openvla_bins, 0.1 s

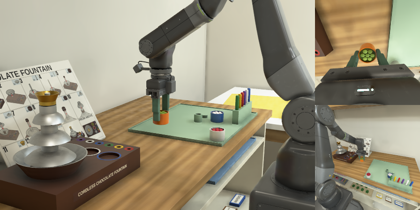R 11 32 1339, 1 97 24, 47 -21 86, 51. Base. Camera 1296, 0 -97 -23

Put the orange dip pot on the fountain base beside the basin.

108 130 115 128 128 128 106 128 128 128
